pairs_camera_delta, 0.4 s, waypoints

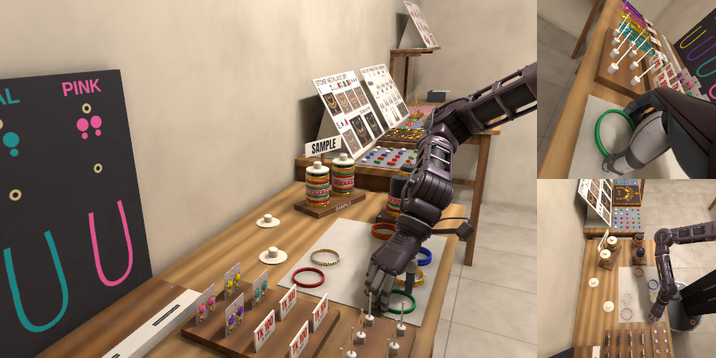R 231 215 712, 3 95 32, -82 21 -54, 64, tips 12 2 105, 18 76 106, 3 81 105, -11 72 102, -23 74 92. Base. Camera 454, -4 -95 -32

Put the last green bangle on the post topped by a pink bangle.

position x=+9 y=-49 z=+15 rotation rx=+0.3 ry=+0.4 rz=-0.1 grip=-18 thumb thumb_x=+1 thumb_y=+12 thumb_z=+0 index index_x=+0 index_y=-8 index_z=+0 middle middle_x=+0 middle_y=-6 middle_z=+0 ring ring_x=+0 ring_y=+0 ring_z=+0 little little_x=+0 little_y=+0 little_z=+0 | base forward=+0 left=+0 turn_left=+0.0
